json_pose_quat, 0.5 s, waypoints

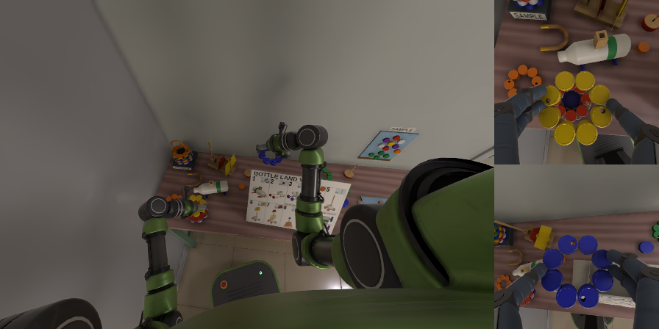R 522 -239 1175, 41 1 -91, -29 -95 -14, 84, tips 0 -50 145, 12 50 147, -12 51 146. L 465 129 988, 45 -14 -88, -37 -93 -4, 83, tips 0 50 145, 12 -49 147, -12 -51 146. Base. Camera 102 -19 1783, 53 -15 -83, -27 -96 0
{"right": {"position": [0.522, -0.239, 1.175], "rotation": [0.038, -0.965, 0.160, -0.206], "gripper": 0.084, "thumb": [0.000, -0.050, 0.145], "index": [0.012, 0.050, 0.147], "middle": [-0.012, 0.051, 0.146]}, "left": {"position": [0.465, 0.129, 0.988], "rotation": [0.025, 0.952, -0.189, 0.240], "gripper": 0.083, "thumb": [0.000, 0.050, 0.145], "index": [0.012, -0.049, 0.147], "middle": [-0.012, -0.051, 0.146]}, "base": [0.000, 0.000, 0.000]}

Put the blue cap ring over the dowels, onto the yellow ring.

{"right": {"gripper": 0.069, "thumb": [0.000, -0.040, 0.145], "index": [0.012, 0.041, 0.147], "middle": [-0.012, 0.040, 0.146]}, "left": {"position": [0.473, 0.138, 0.956], "rotation": [0.020, 0.953, -0.186, 0.240], "gripper": 0.068, "thumb": [0.000, 0.040, 0.145], "index": [0.012, -0.040, 0.147], "middle": [-0.012, -0.041, 0.146]}}
